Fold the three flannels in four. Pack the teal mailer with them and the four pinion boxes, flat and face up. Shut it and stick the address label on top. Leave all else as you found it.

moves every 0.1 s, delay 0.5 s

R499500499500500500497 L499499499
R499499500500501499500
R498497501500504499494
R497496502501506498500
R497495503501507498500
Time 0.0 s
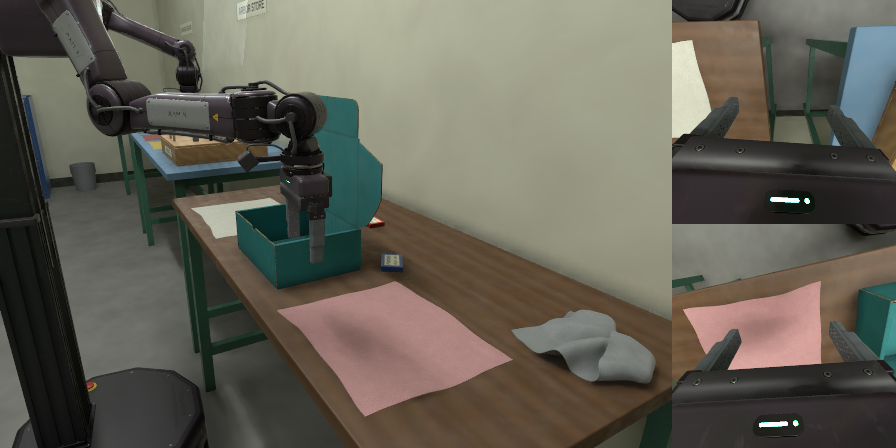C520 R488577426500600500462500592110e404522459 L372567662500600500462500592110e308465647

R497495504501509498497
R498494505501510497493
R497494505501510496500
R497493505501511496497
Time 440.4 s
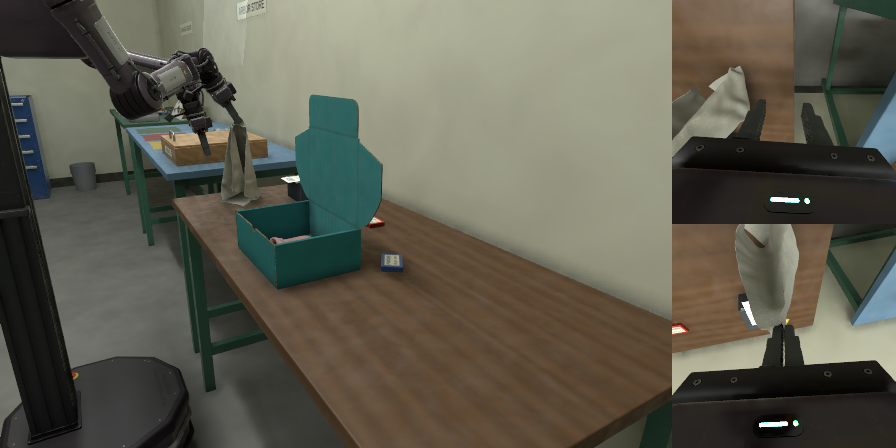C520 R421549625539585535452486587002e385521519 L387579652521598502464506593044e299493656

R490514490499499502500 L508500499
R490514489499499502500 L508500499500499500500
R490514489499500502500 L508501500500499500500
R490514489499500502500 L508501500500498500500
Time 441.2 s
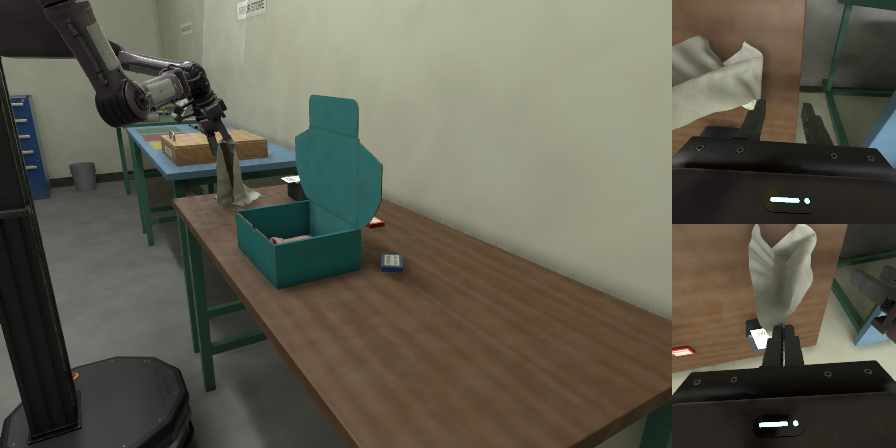C520 R413561618533589532452486587002e379525513 L394580653521598502460507591044e307496654

R492516483497500503500 L508500499
R492516483497500503500 L508500499500499500500
R493515483498499502500 L507500500500499501500
R495514483498499502500 L507500500500498501500
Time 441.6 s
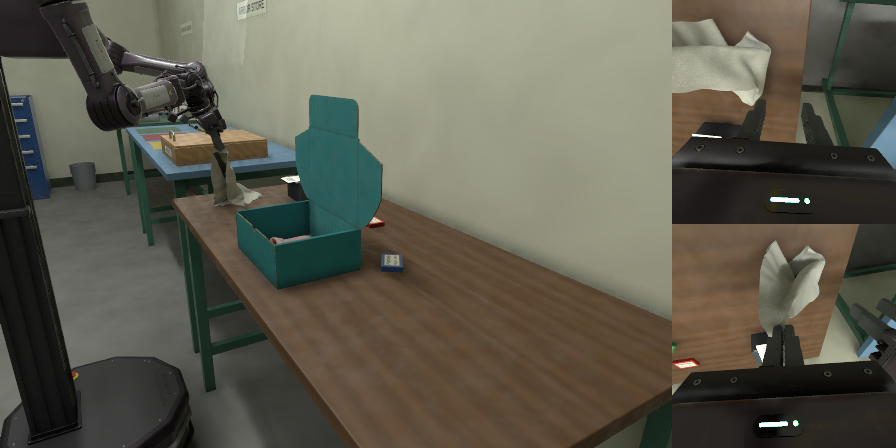C520 R408568614529591530452487587002e376526509 L398581653521598502458507590044e311498653

R497513483497500503500 L507500499
R500511482497500502500 L507501498500499500500
R502511480497500501500 L507500499
R505510478498500501500 L506500500500499500500
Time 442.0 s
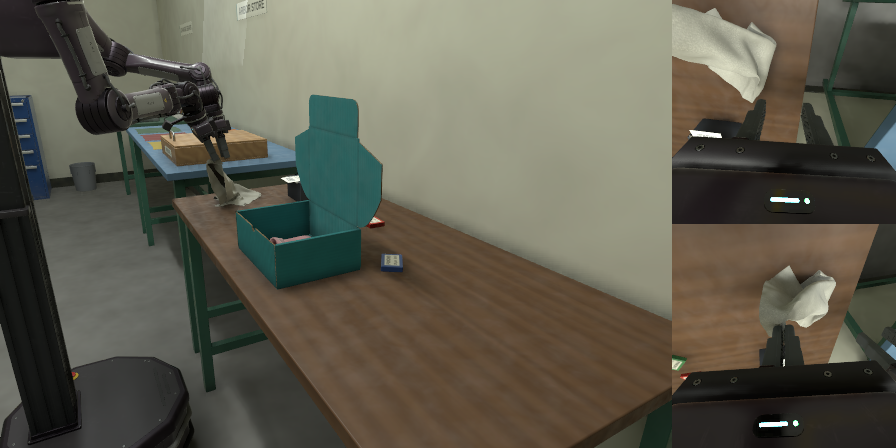C520 R404576607525593526452489587002e372528504 L402582653520598501456508589044e314499652

R506510476497500501500 L506500499
R507510475497500500500 L505500499500499500500
R508509475497500500500 L504499499
R508508477498500501500 L504499499500499500500
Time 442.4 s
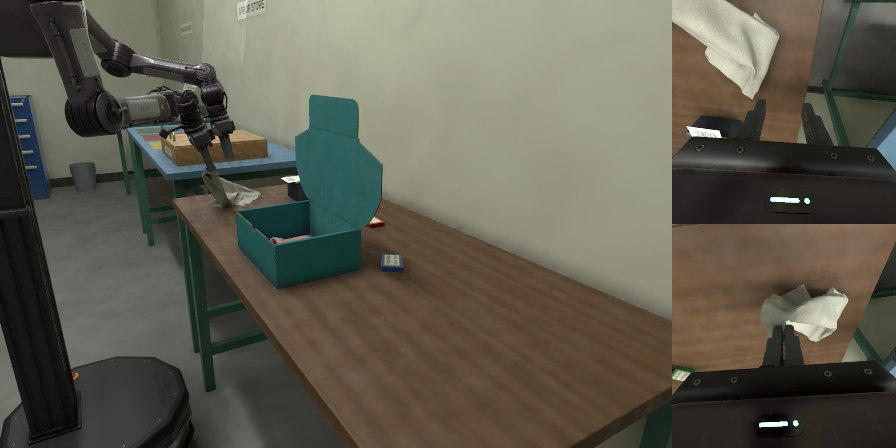C520 R403582600522595522452491587002e369529500 L406582653519598501454508589044e319499651

R507507479498500501500 L504500499
R506506482498500500500 L503500500500499500500
R504504486 L502499500
R502502491
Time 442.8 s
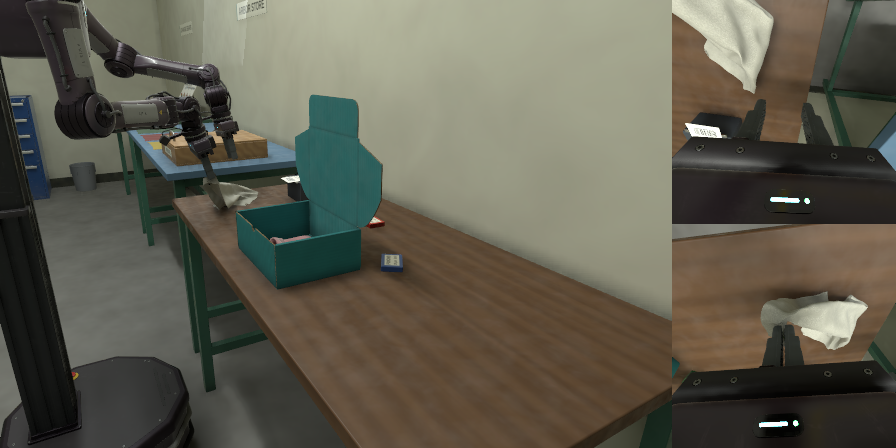C520 R406587590521596518452494587002e367529493 L408583654519598501453508588044e322499650

hold
hold
hold
hold
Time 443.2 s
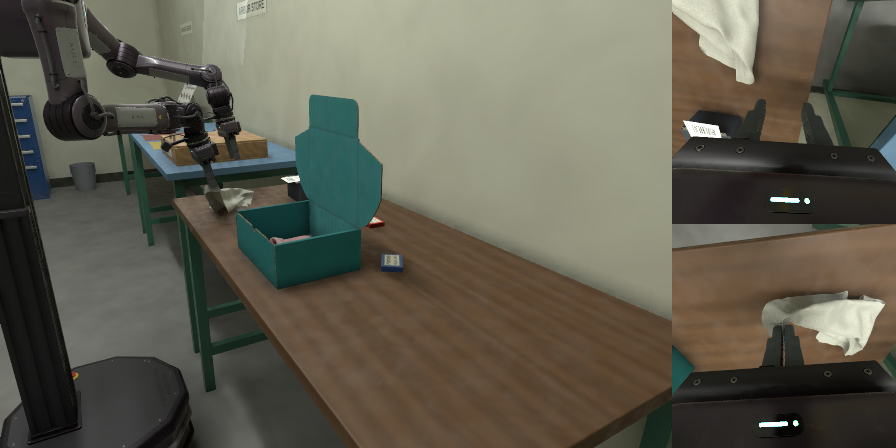C520 R409590581520597515452496588002e365529489 L410583654519598501452508587044e324500649

L502501496500501500500
L504503493500503501504
L505505491501505502500
L506506490501505502507
L507507488501506502500
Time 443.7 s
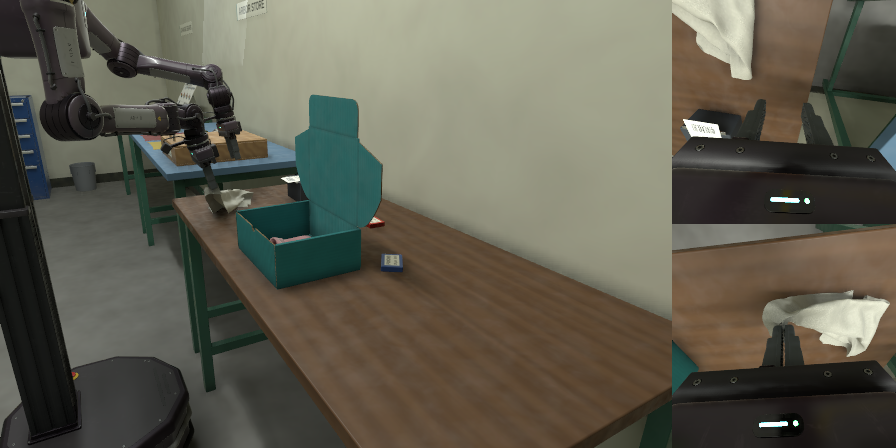C520 R409591579520597515452497588002e365529487 L411583654519598501452508587044e324500649

L508507488502507503503
L508508487502507503500
L508509486502507503503
L509509486502508503500
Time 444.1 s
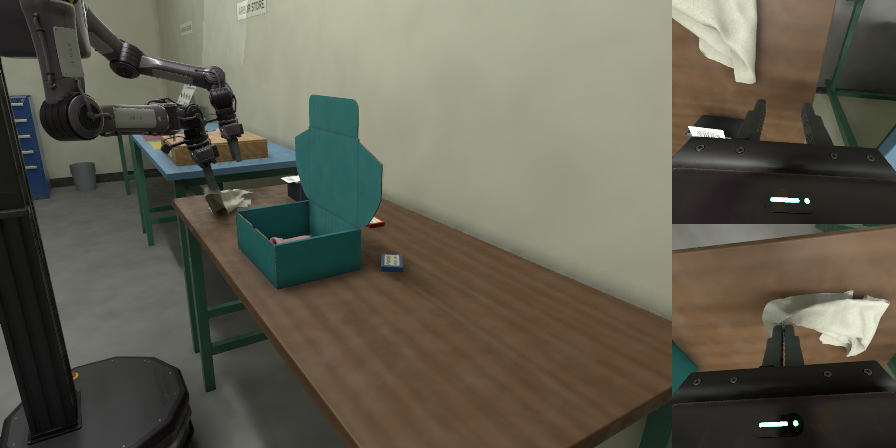C520 R409591579520597515452497588002e364529487 L412585651517599501456507590049e327500648

L509510486502508503503
L508510487501507503500
L507511487501506502503
L507511488502506502500
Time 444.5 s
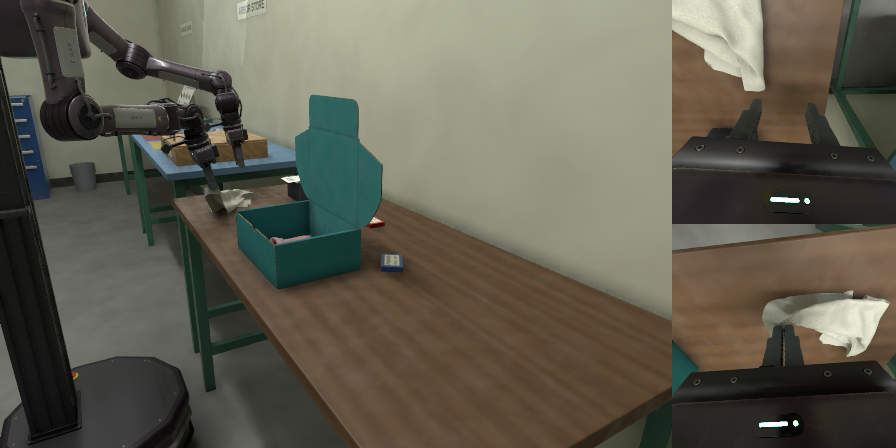C520 R409591579520597515452497588002e365529487 L416589647513599501466503594057e333500645

L506510490501505502503
L504510492501504501500
L503511493501503501500
L501511494
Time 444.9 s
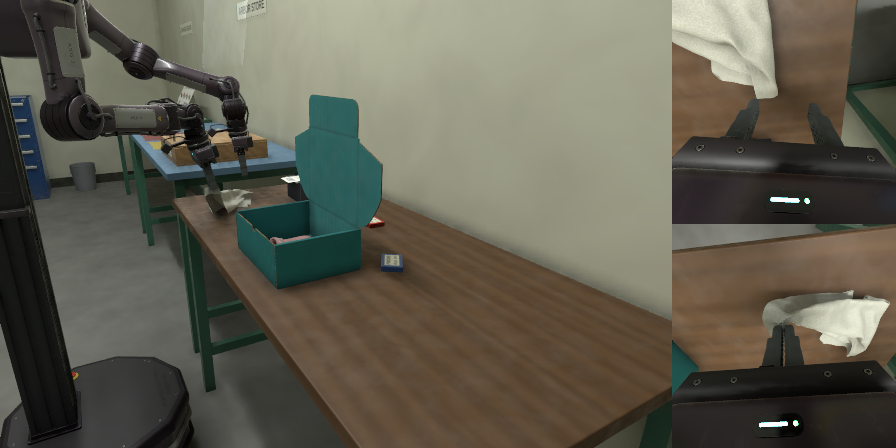C520 R410591579520597515452497588002e365529487 L420594641508600502476500597063e342501639

L501512495
L500514496500500501500
L500514496
L500513497
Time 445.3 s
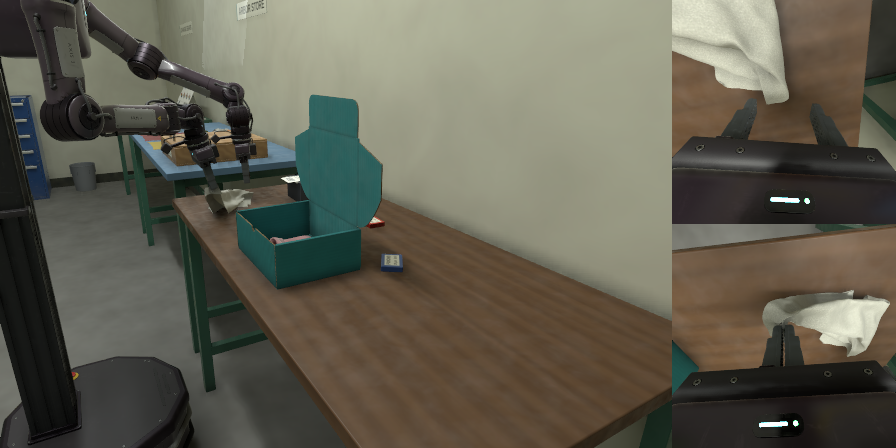C520 R410591579520597515452497588002e365529487 L423600637506600503484498599066e348501633

L500512498
L501509498
L498507497499500500500
L496503497
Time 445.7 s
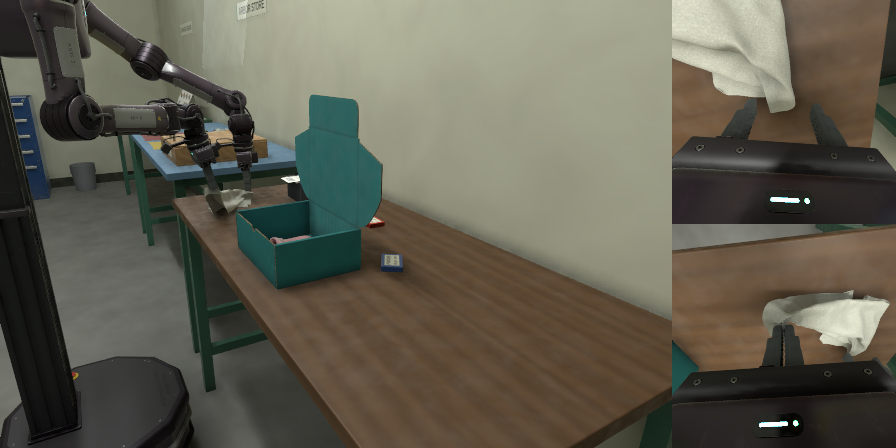C520 R409591579520597515452497588002e365529487 L424606635505600503484498599066e353501627

hold
L497498499
L497498499501500500491
R499500500
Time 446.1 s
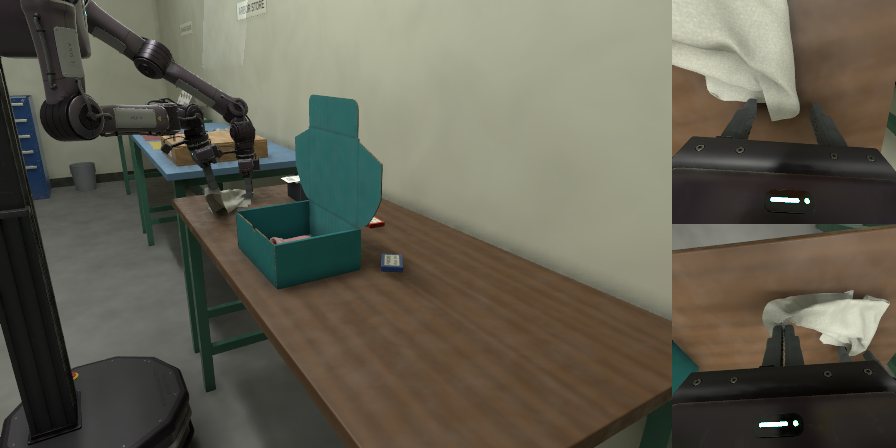C520 R409591579520597515452497588002e365529487 L425612635505600503484498599066e360499618

hold
hold
hold
hold
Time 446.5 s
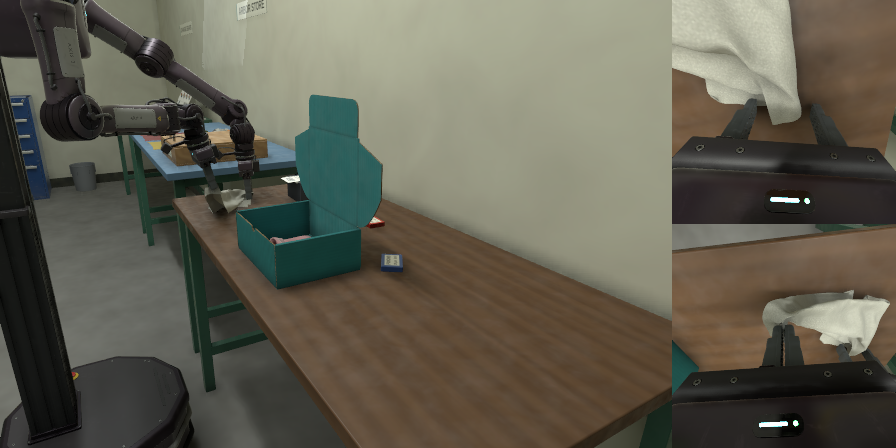C520 R410591579520597515452497588002e365529487 L424613635504600502484499599066e362498615

L497498499500500500490
hold
hold
hold
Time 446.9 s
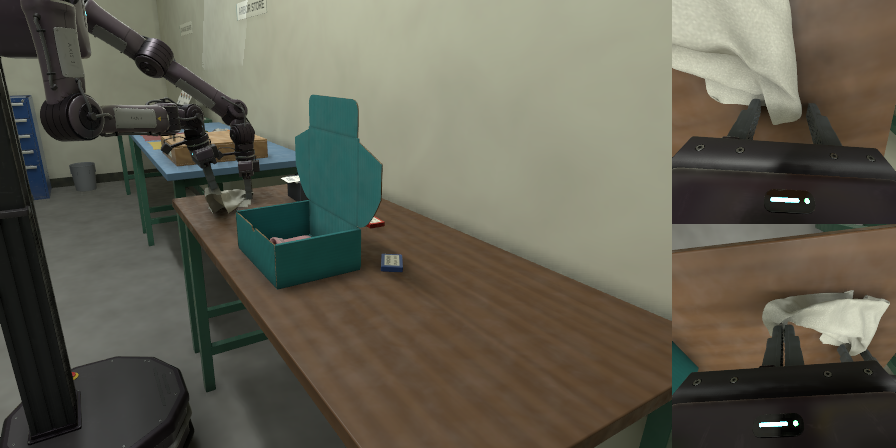C520 R410591579520597515452497588002e365529487 L425613634504600503485498599057e362498615

L498497498500500500490
hold
hold
hold
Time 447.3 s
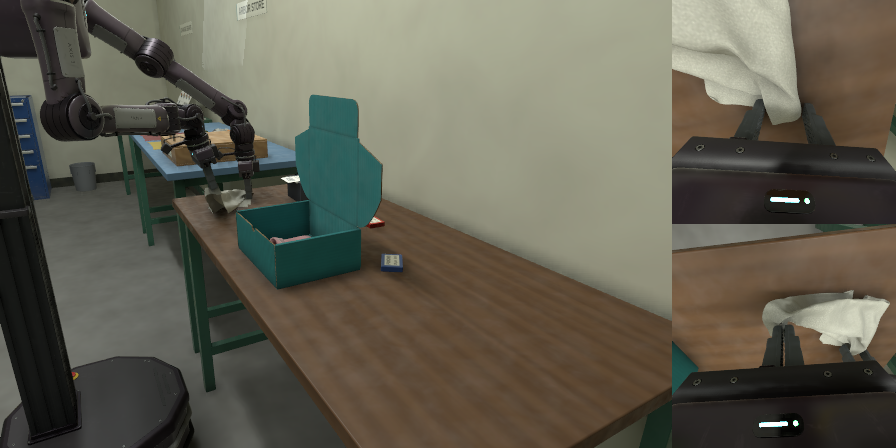C520 R409591579520597515452497588002e365529487 L424613635504600503485498599047e362498615

L497498499500500500490
hold
hold
hold
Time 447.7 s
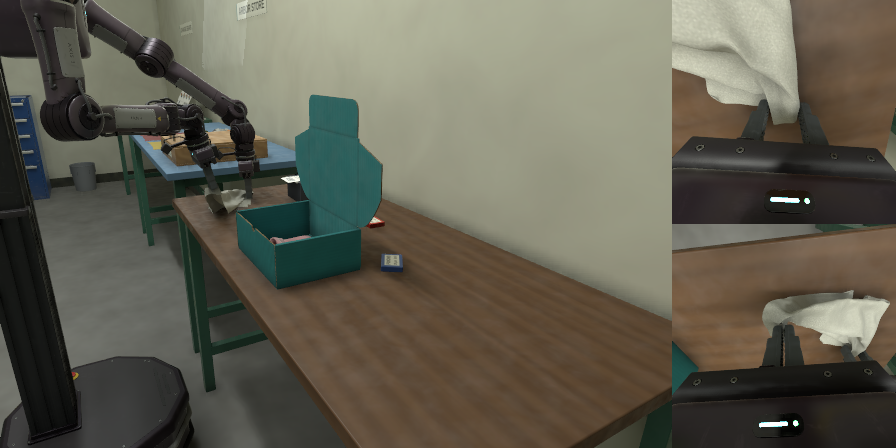C520 R410591579520597515452497588002e365529487 L425613634504600503485498599037e362498615

L497497499500500499490
L497497499500500499490
hold
L497498498
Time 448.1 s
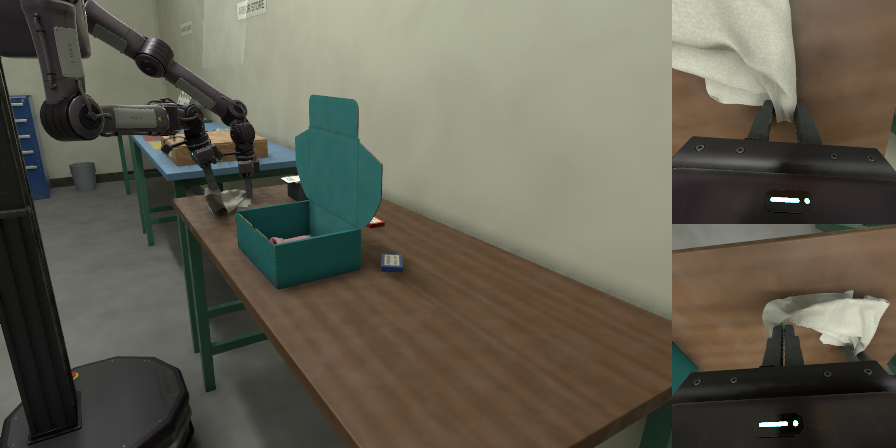C520 R410591579520597515452497588002e365529487 L425613634504600502485498599027e362498615

L497498498500500500493
hold
L497497499500500500497
hold
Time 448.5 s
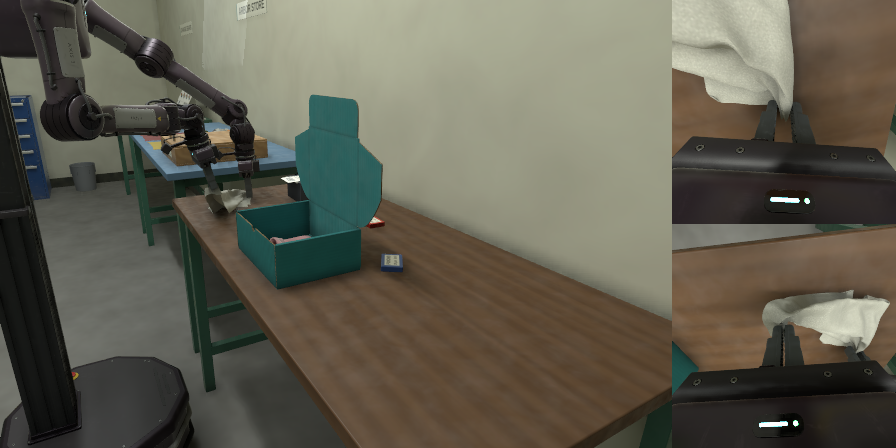C520 R410591579520597515452497588002e365529487 L425613635505600502485498599017e362499615

L497498499500499500504
L497498498500499500495
hold
hold
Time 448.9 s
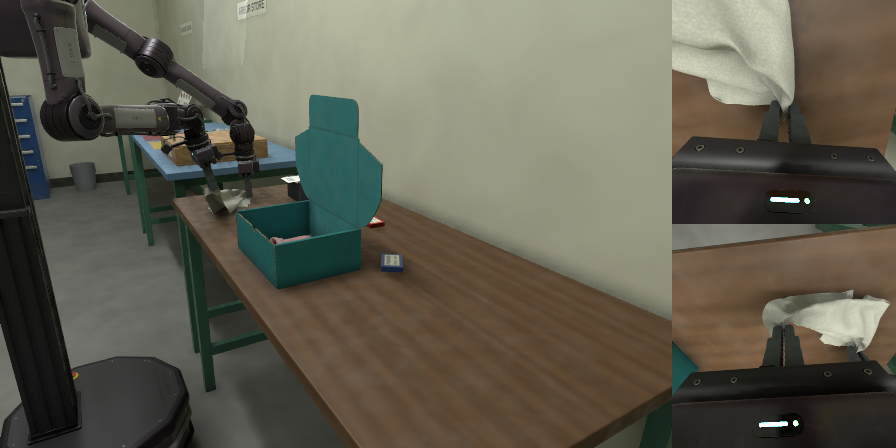C520 R410591579520597515452497588002e365529487 L425613634505600502485499599005e362499615

hold
hold
hold
L497499500
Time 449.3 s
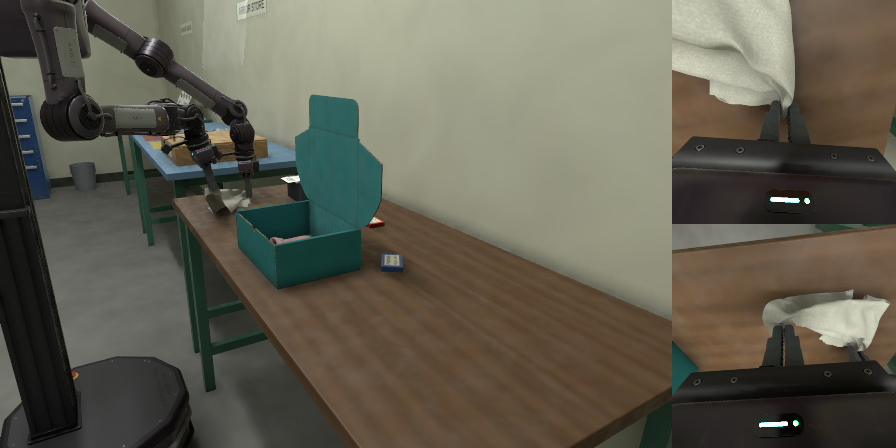C520 R410591579520597515452497588002e365529487 L424613634504600502484499599009e362498615

hold
hold
hold
Le495504504
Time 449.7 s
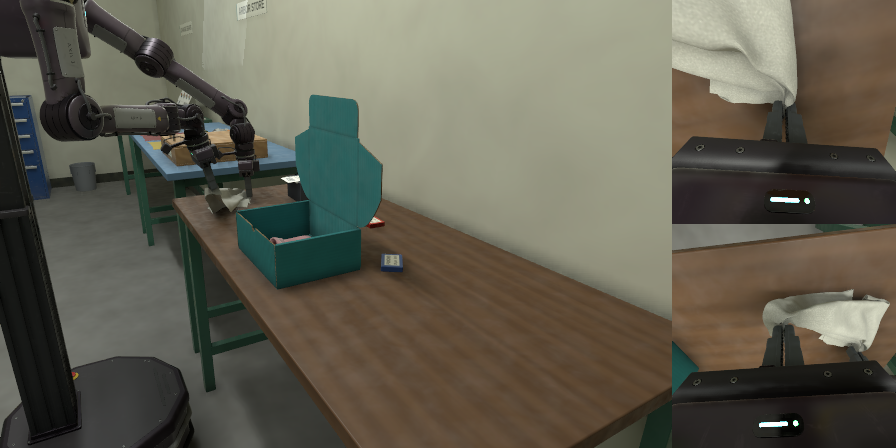C520 R409591579520597515452497588002e365529487 L425612634504600502484499599004e362498615

Le488510510
L496499499e485512510
Le485512506
Le486512503
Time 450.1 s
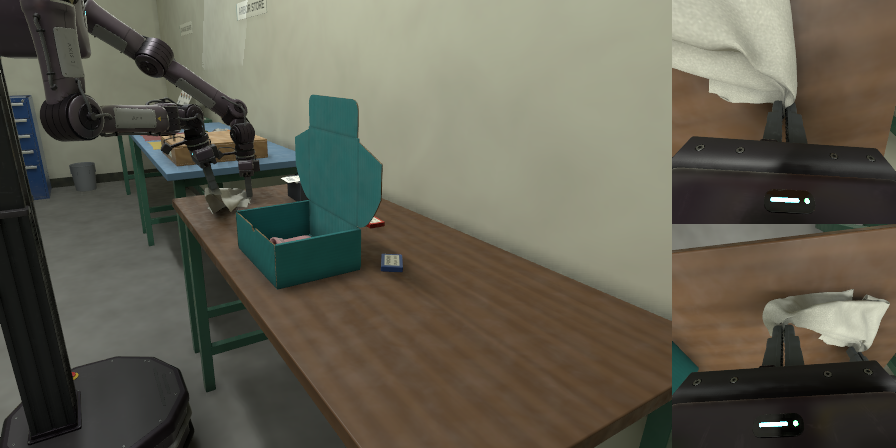C520 R410591579520597515452497588002e365529487 L425612634504600502484499599004e362498615

Le488512500
Le489512497
Le490511495
Le491511493
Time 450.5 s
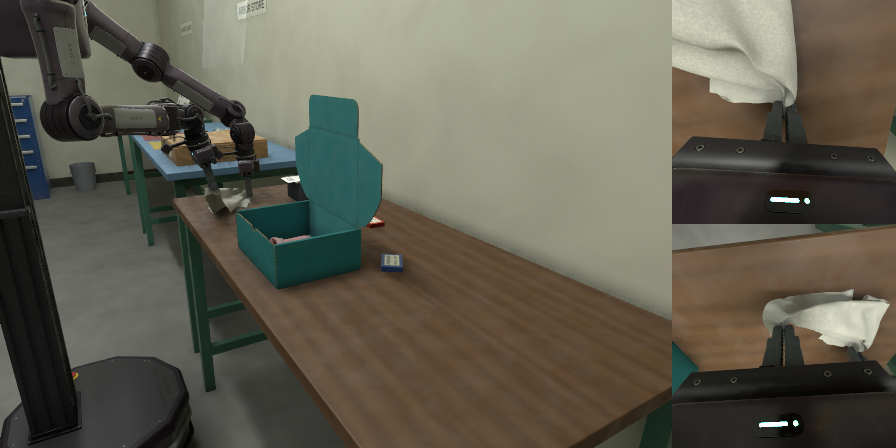C520 R410591579520597515452497588002e365530487 L425612634504600502484499599004e358502619

L498500500e492510492
Re503500501 Le496506494
Re507499499 L497500499
Re509498498
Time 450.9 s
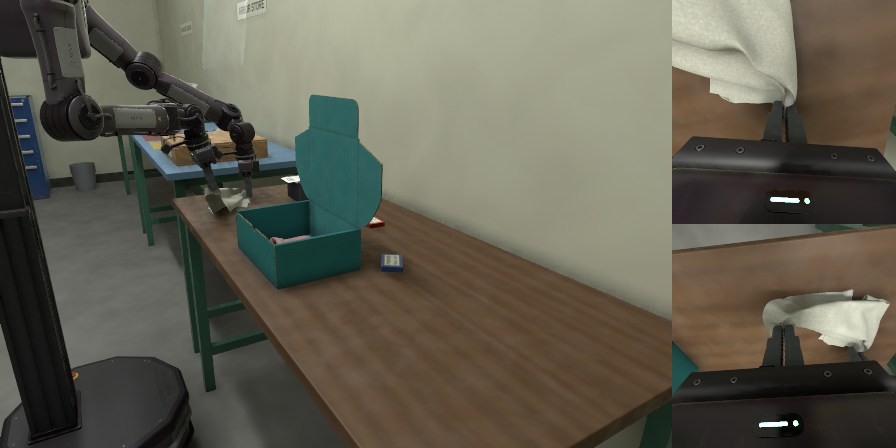C520 R409591579520597515452497588002e364529487 L425612634504600502484499599004e351507620

Re508499499
R499498499 L498496499
R499496499 L496491498501498499500
R498496498 L495485498501496499500
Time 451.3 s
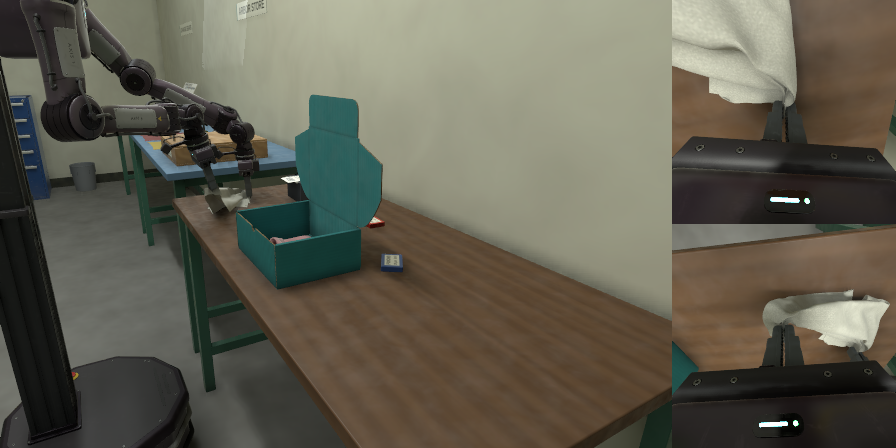C520 R409591579520597515452497588002e365530487 L424612634505600502484499599004e347512617

R498495497 L494481497500495499500
R499494496 L494479497500494498500
R500493496 L494478496500494498500
R499493496500500499500 L494477496501493498500
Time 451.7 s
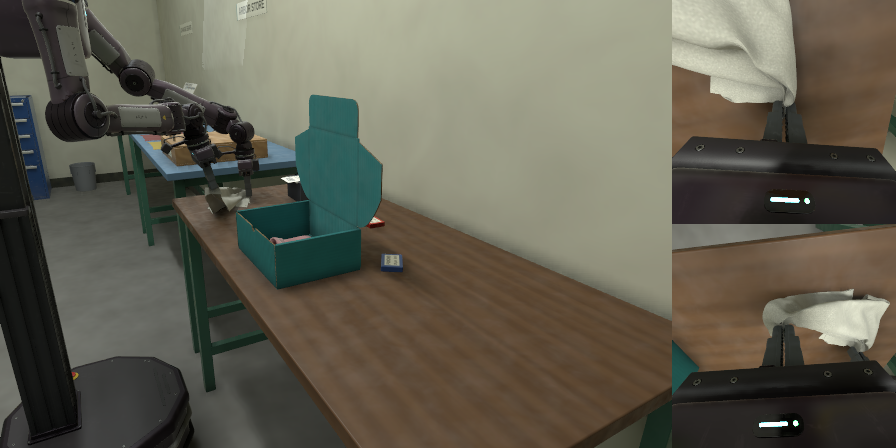C520 R410590579520597515452497588002e368529485 L424611634505600502484498599004e346513617

R499493496 L494478496501493498500
R499491496501500499500 L492479495500492498500
R499490495 L491478495500491498500
R498488494500500499500 L489478494500491498500
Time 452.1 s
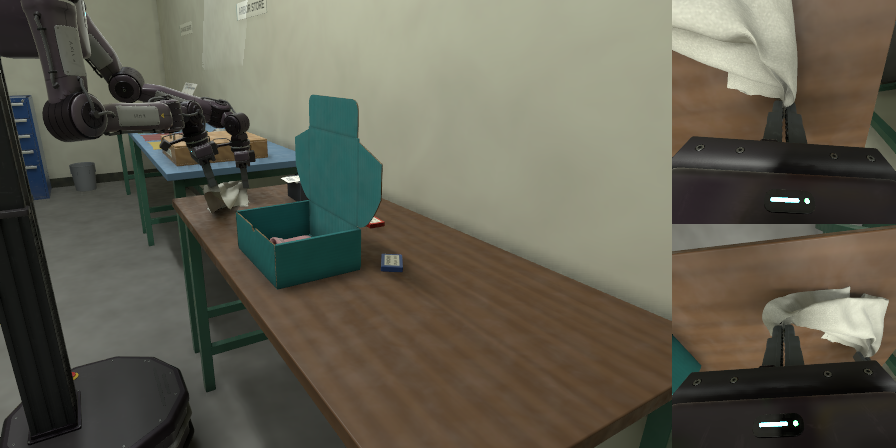C520 R409588578520597515452497588002e368529484 L422603633507600503476498597004e338518617

R499486493500500498500 L487478493499490497500
R499484492 L486478492499489497500
R498483491500500498500 L484478491500489497500
R497482490 L483478491500488497500
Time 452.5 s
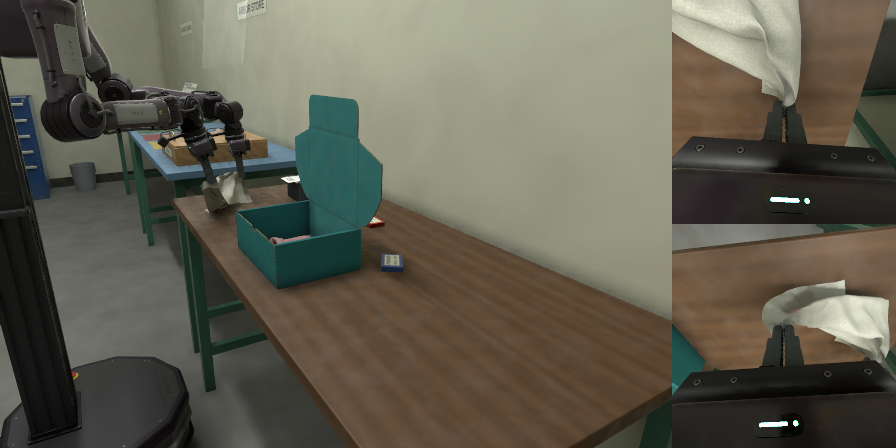C520 R409585576521596515452497587002e368529482 L419593632510599505464499593004e330522614

R498481490500500498500 L482478491499488497500
R498481490501500498500 L482477490499488497500
R497481490500500498500 L481478490500487497500
R497482490500500498500 L481479490500487497500
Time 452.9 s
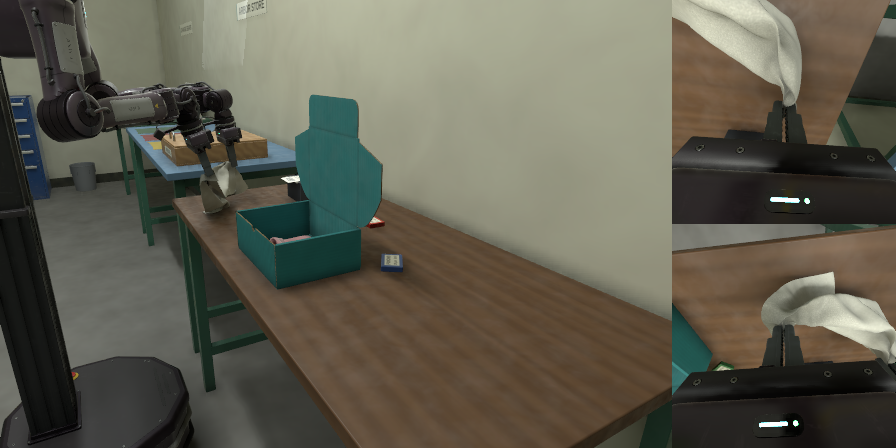C520 R409578573523596516452497588002e369528478 L414584629514599506450502587004e322526607

R497482491500500498500 L481480490500488497500
R496483491500500498500e500497492 L482481490499489497500
R496484492500500498500e500497493 L482482490499490497500
R496486492e502497493 L482483491501490497500
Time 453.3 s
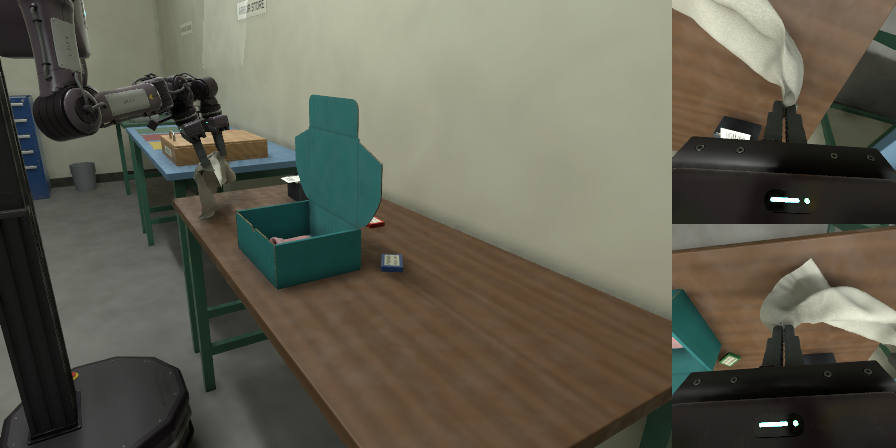C520 R408570569526595516452498587002e371526473 L406574625518598508435506576004e314529597

R494486493501500499500e503497492 L482484491502491497500
R494486493501500498500e505496491 L481484490502491496500
R494486492501500498500e506495491 L481484489502491495500e475497505
R493486492501500498500e506495491 L480484488502491495500
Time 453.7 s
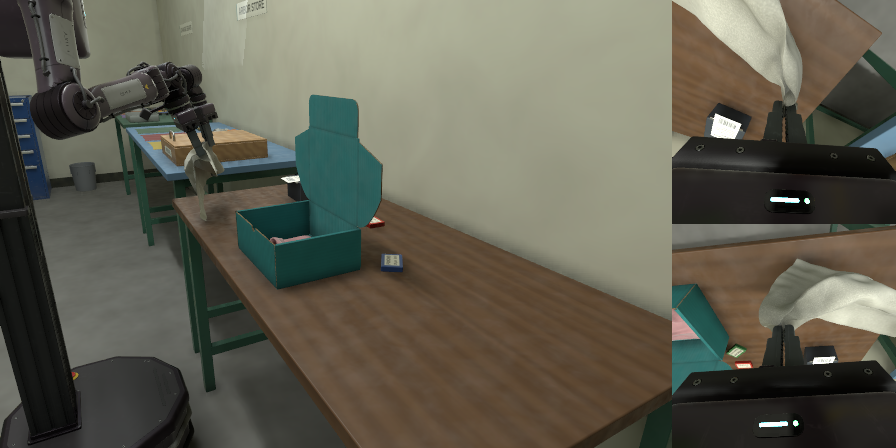C520 R407562565529594516452500588002e373524469 L398565621521597510423510563004e305530591

R492486492501500498500 L479484488502491496500
R492486492 L479485489502492496500
R492487492500500499500 L480486489502492496500
R492488493501500498500 L481487489502492497500
